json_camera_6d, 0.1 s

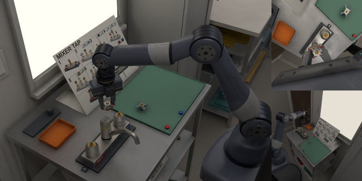R -107 53 1286, -1 75 66, 92 -26 30, 33. Base. Camera 1917, 1 -76 -65
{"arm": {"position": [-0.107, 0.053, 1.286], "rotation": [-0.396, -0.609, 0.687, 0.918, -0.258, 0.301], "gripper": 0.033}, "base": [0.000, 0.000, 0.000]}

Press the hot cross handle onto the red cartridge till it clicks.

{"arm": {"position": [-0.134, 0.090, 1.244], "rotation": [-0.318, -0.625, 0.713, 0.948, -0.203, 0.244], "gripper": 0.017}, "base": [0.000, 0.000, 0.000]}
